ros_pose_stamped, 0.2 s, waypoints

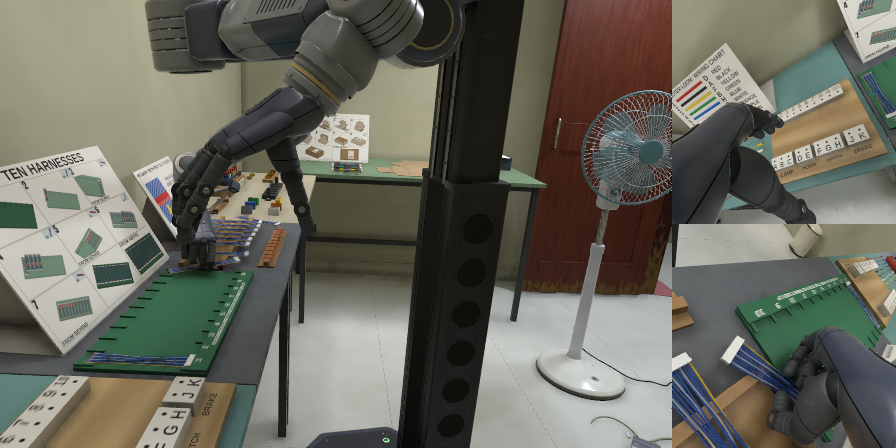R 393 -172 2, 0 0 -100, -25 97 0, 9, tips 17 29 106, 18 62 107, 6 44 71, -10 40 63, -21 39 57. L 302 380 274, 0 0 -100, -100 0 0, 96, tips 15 12 123, 21 -106 124, 4 -106 125, -13 -107 122, -28 -104 102. Base. Camera 308 833 411, -19 -94 -28, -98 19 4
right_pose: {position: {x: 0.3932, y: -0.1724, z: 0.0024}, orientation: {x: 0.126, y: -0.992, z: 0.001, w: 0.001}}
right_gripper: {position: 0.0088}
right_thumb: {thumb_x: 0.0174, thumb_y: 0.0290, thumb_z: 0.1059}
right_index: {index_x: 0.0180, index_y: 0.0620, index_z: 0.1069}
right_middle: {middle_x: 0.0063, middle_y: 0.0436, middle_z: 0.0705}
right_ring: {ring_x: -0.0099, ring_y: 0.0402, ring_z: 0.0629}
right_little: {little_x: -0.0210, little_y: 0.0390, little_z: 0.0569}
left_pose: {position: {x: 0.3021, y: 0.3803, z: 0.2741}, orientation: {x: 0.707, y: -0.707, z: -0.001, w: 0.000}}
left_gripper: {position: 0.0960}
left_thumb: {thumb_x: 0.0150, thumb_y: 0.0120, thumb_z: 0.1231}
left_index: {index_x: 0.0211, index_y: -0.1057, index_z: 0.1242}
left_middle: {middle_x: 0.0040, middle_y: -0.1062, middle_z: 0.1253}
left_ring: {ring_x: -0.0125, ring_y: -0.1069, ring_z: 0.1215}
left_little: {little_x: -0.0281, little_y: -0.1044, little_z: 0.1022}
base: {forward: 0.0000, left: 0.0000, turn_left: 0.000}

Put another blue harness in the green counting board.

right_pose: {position: {x: 0.3932, y: -0.1723, z: 0.0024}, orientation: {x: 0.126, y: -0.992, z: 0.001, w: 0.001}}
right_gripper: {position: 0.0066}
right_thumb: {thumb_x: 0.0174, thumb_y: 0.0307, thumb_z: 0.1051}
right_index: {index_x: 0.0178, index_y: 0.0597, index_z: 0.1064}
right_middle: {middle_x: 0.0063, middle_y: 0.0436, middle_z: 0.0684}
right_ring: {ring_x: -0.0100, ring_y: 0.0403, ring_z: 0.0608}
right_little: {little_x: -0.0210, little_y: 0.0395, little_z: 0.0549}
left_pose: {position: {x: 0.3022, y: 0.3804, z: 0.2741}, orientation: {x: 0.707, y: -0.707, z: -0.001, w: 0.000}}
base: {forward: -0.0003, left: -0.0001, turn_left: 0.000}
